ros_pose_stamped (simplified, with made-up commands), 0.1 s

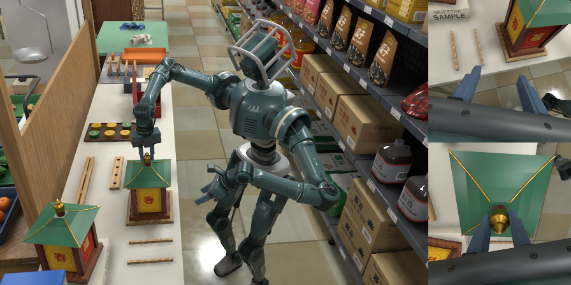R 548 -79 273, 0 0 -100, -96 29 0, 29. L 477 189 229, 40 -58 -70, -82 -57 0, 58. Base. Camera 1118 1023 1154, -53 -64 -55, -79 62 4
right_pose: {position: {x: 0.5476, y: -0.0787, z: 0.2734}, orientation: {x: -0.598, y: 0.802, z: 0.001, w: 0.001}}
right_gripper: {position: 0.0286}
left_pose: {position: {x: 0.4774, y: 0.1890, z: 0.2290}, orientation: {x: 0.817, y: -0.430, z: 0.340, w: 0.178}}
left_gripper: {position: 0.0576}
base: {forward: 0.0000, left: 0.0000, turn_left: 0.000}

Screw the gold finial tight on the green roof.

right_pose: {position: {x: 0.5473, y: -0.0789, z: 0.2737}, orientation: {x: -0.592, y: 0.806, z: 0.001, w: 0.001}}
right_gripper: {position: 0.0187}
